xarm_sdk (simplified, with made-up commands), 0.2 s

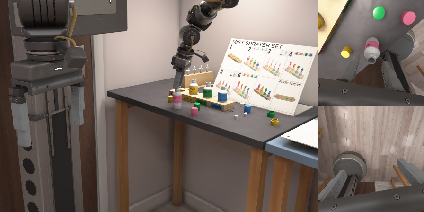R 431 -463 231, 0 0 -100, 0 -100 0, 110. L 214 409 104, -20 -5 -98, 22 -98 0, 48. Base. Camera 880 -860 447, -49 82 -29, 86 51 1
right.set_servo_cartesian([431.3, -463.1, 230.7, -180.0, 0.0, -0.1])
right.set_gripper_position(850)
left.set_servo_cartesian([214.4, 409.4, 104.4, 179.7, 11.9, 12.7])
left.set_gripper_position(372)
base.move(0.0, 0.0, 0.0)

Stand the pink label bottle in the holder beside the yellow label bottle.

right.set_servo_cartesian([431.5, -462.6, 230.8, -180.0, 0.0, 0.0])
left.set_servo_cartesian([214.4, 410.1, 71.6, 179.7, 11.9, 12.6])
base.move(-0.2, 0.0, 0.0)
